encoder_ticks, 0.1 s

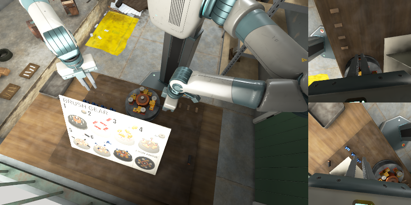R joints 94 28 -93 101 -87 88 13, 600 -100 163, 0 0 -100, -87 50 0, 20. L joints 103 53 -119 134 -99 64 10, 447 226 81, 4 -11 -99, 95 32 0, 9. Torso joints 728. Base. Camera 729 333 746, -37 -23 -90, -58 81 3
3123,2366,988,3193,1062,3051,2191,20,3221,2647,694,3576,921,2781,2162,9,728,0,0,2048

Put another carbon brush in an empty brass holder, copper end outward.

3123,2366,988,3193,1062,3051,2190,20,3219,2645,694,3575,920,2781,2165,0,728,0,0,2048
